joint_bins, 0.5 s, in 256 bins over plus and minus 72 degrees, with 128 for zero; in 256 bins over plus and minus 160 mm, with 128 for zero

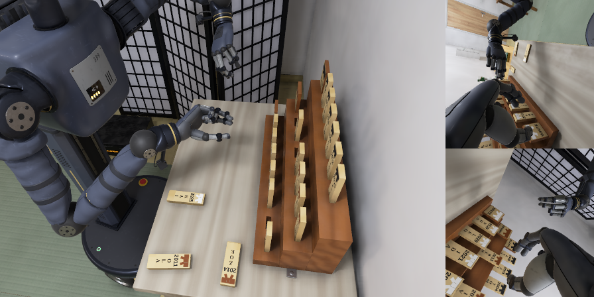R joints 8 13 -36 131 -157 42 89, 479 52 989, 97 23 -7, -23 97 -1, 43, tips 15 17 124, 24 76 125, 6 76 125, -10 40 66, -21 39 59. L joints 125 99 -118 130 114 -56 -81, 407 303 997, 54 -6 -84, 10 99 0, 44, tips 15 -17 124, 24 -76 125, 7 -76 125, -9 -40 66, -21 -39 59. Torso joints 658. Base. Camera 708 -489 1585, -27 60 -76, 93 36 -5

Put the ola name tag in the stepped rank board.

135 143 145 135 158 158 143 116 128 128 128 128 128 128 128 128 128 128 128 128 128 128 128 128 128 128 128 128 128 128 117 128 128 128 128 128 128 128 128 128 128 128 128 128 128 128 128 128 128 128
